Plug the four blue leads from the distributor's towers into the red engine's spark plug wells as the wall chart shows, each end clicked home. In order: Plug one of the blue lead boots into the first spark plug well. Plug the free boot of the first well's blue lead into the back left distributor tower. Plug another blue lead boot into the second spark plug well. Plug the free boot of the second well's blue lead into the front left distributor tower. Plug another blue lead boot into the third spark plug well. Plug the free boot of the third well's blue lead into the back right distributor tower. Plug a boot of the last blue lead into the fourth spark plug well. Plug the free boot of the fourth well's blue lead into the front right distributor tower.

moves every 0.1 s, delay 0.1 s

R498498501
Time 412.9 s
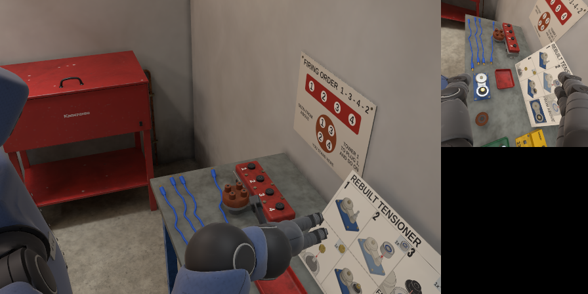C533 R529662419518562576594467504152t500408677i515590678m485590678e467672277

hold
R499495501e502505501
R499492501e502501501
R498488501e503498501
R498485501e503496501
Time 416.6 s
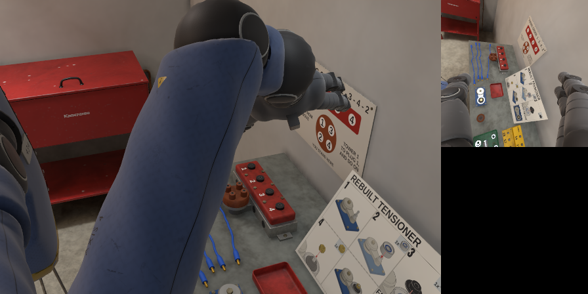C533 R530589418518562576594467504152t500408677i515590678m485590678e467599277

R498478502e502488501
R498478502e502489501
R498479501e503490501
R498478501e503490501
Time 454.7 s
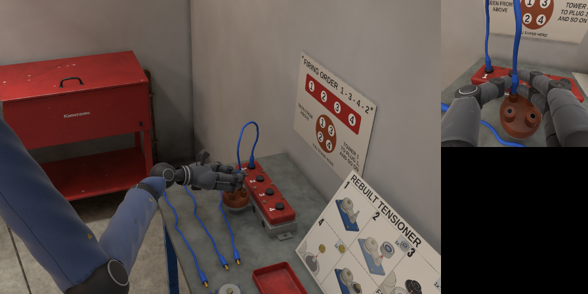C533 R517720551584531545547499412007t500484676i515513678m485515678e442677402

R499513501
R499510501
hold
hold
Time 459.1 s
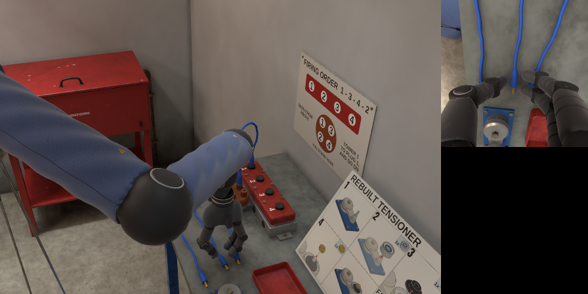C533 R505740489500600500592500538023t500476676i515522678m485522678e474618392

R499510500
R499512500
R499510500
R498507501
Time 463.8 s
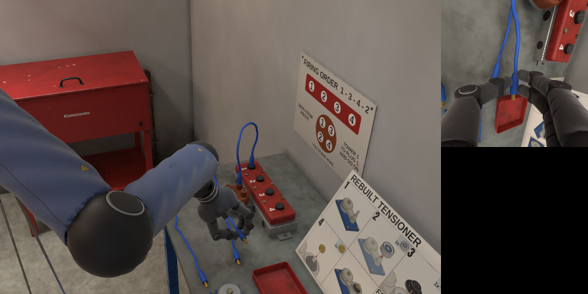C533 R517726495548585522577447536007t500484676i515513678m485515678e460614371

R520484511512491481500e473510476
R522485513516492483500
R526484517522491484500
R528485522527491487500
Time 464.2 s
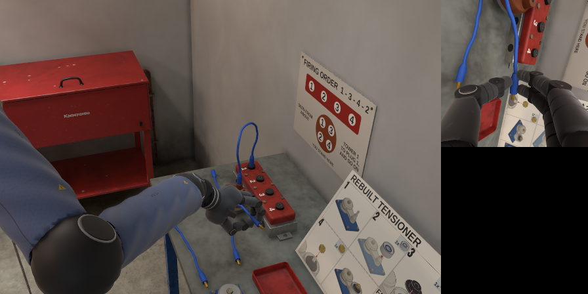C533 R529718502564563544554422531007t500484676i515513678m485515678e450618362

R526487528533493493500
R522490535536494500500
R516494538535495507500e508532523
R512497541533495513500
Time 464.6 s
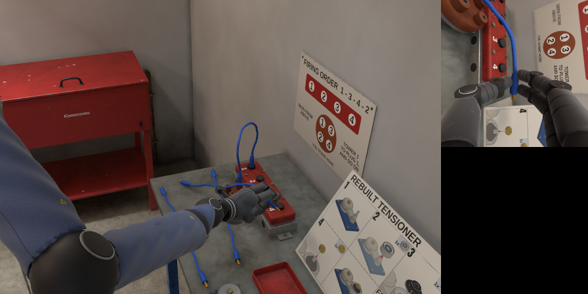C533 R539713513563535569548412502007t500484676i515513678m485515678e450626365

R507499541529493520500
R503500540524491525500
R501499539520488527500
R499501539518486528500e515516530
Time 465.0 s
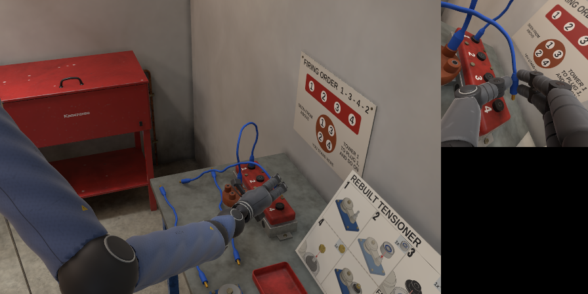C533 R543713532546517587575439473007t500484676i515513678m485515678e455640379

R496502538516484529500
R494503537514483528500
R491506536512483525500
R489506534510483520500
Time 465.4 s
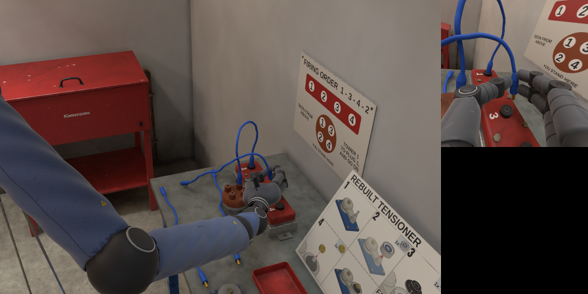C533 R541714549517507598597481484007t500484676i515513678m485515678e461649394

R490504526505486510500
R493502519501490503500
R496499510
hold
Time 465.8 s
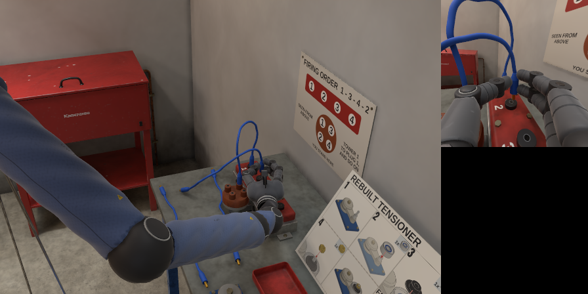C533 R537716559499502600600495501007t500484676i515513678m485515678e465652404

hold
hold
hold
R499503502498500501500
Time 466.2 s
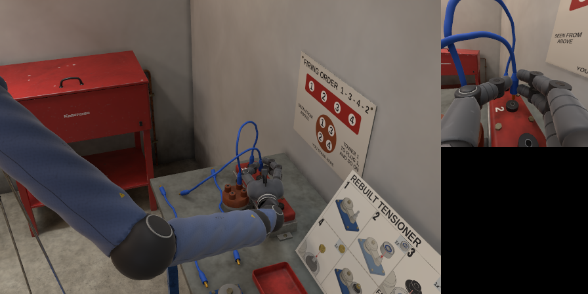C533 R537716559499502600600495501007t500484676i515513678m485515678e465652404

R499508503497500502500e504499507
R499509502
R499507501
R499506500
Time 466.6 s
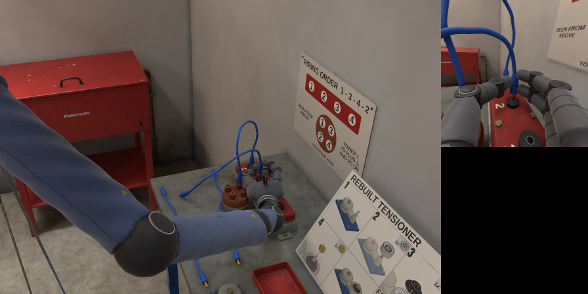C533 R537720560499504600600497502007t500484676i515513678m485515678e466652406

R499505500
R498504501
hold
hold
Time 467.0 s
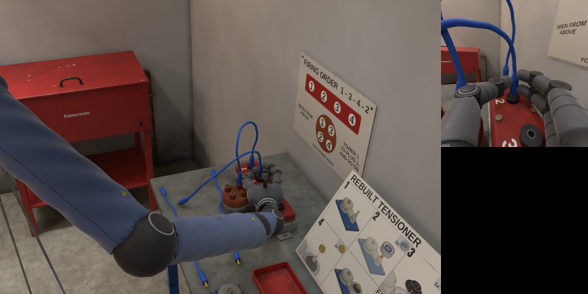C533 R537722560498504600600497502007t500484676i515513678m485515678e466653407

hold
hold
Rt500509496i500494497m500493497
Rt500501499i500501499m500499499
Rt500495500i500506500m500504500
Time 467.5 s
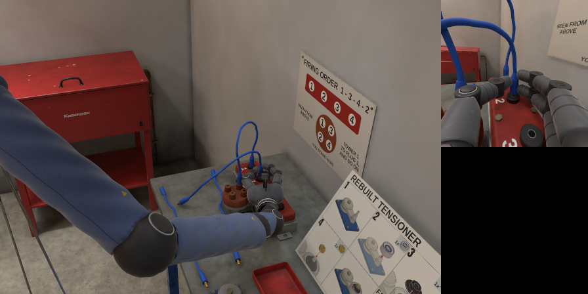C533 R537722560499504600600497502008t500484676i515514677m485516678e466653407

Rt500495501i500506501
Rt500495501i500506501m500504500
R499498501499500500500i500503501m500502501
R500497501496500501500t500499500i500501500
